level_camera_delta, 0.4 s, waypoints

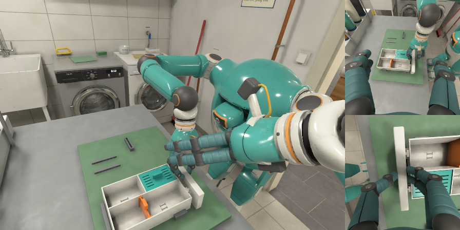R 68 448 418, 7 97 -25, -88 -6 -47, 14, tips 0 -17 145, 12 14 147, -12 15 146. L 78 213 275, -47 59 66, 83 4 55, 126, tips 0 75 145, 12 -74 147, -12 -74 147. Base. Camera 537, 3 50 86, 100 -7 0

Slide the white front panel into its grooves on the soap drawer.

R500505500500500500501t500498500i500502500m500502500 L500500500
